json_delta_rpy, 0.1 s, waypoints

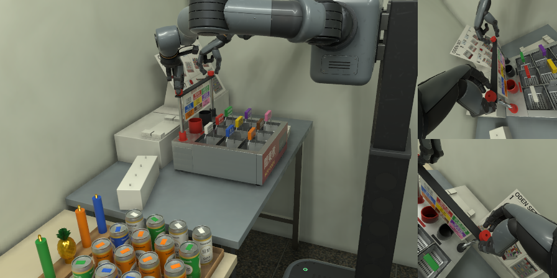R 593 -206 328, -1 -1 -100, 98 22 -1, 34, tips 17 21 123, 26 71 125, 6 72 125, -13 40 66. L 598 64 332, 0 1 -100, -42 91 1, 33, tips 17 -22 123, 26 -71 124, 6 -71 124, -13 -40 66. Base. Camera -81 1285 741, 39 -83 -40, -91 -40 -5

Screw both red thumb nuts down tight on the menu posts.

{"right": {"position": {"x": 0.6, "y": -0.9, "z": 0.8}, "rotation": {"roll": 0.2, "pitch": -0.1, "yaw": 19.4}, "thumb": {"thumb_x": 0.0, "thumb_y": 0.5, "thumb_z": -0.3}, "index": {"index_x": -0.3, "index_y": 0.0, "index_z": 0.4}, "middle": {"middle_x": 0.0, "middle_y": 0.5, "middle_z": -0.8}, "ring": {"ring_x": -0.2, "ring_y": 0.0, "ring_z": 0.2}}, "left": {"position": {"x": -0.7, "y": 0.9, "z": -0.2}, "rotation": {"roll": -0.1, "pitch": -0.2, "yaw": 22.9}, "grip": 0.35, "thumb": {"thumb_x": -0.3, "thumb_y": 0.1, "thumb_z": 0.6}, "index": {"index_x": -0.5, "index_y": -0.1, "index_z": 0.0}, "middle": {"middle_x": 0.0, "middle_y": 0.2, "middle_z": 0.1}, "ring": {"ring_x": -0.2, "ring_y": 0.1, "ring_z": 0.1}}, "base": {"forward": -0.1, "left": 0.0, "turn_left": 0.0}}
